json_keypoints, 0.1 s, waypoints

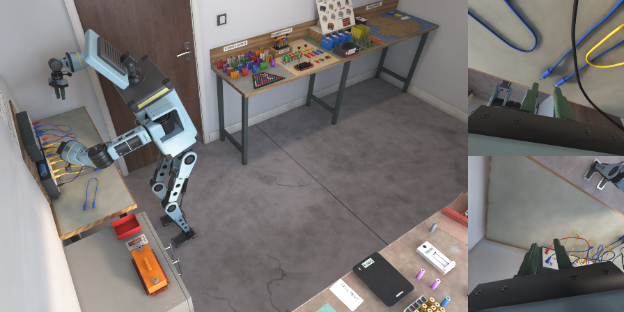R 424 -569 233, 20 16 -97, -62 78 0, 30. L 404 -38 61, -49 -12 -86, 24 -97 0, 30. Base. Camera 435 1616 1432, -37 -63 -68, -85 52 -2
{"right": {"points": [399.8, -587.9, 349.1, 439.2, -588.3, 233.0, 408.0, -548.8, 233.1]}, "left": {"points": [462.9, -24.2, 164.0, 409.4, -62.9, 60.7, 397.6, -14.1, 60.7]}, "base": [0.0, 0.0, 0.000]}

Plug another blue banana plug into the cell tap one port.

{"right": {"points": [399.7, -587.2, 349.2, 439.3, -587.8, 233.2, 408.2, -548.2, 233.3]}, "left": {"points": [456.6, -24.5, 134.8, 403.1, -63.2, 31.4, 391.3, -14.4, 31.5]}, "base": [0.2, 0.0, 0.000]}
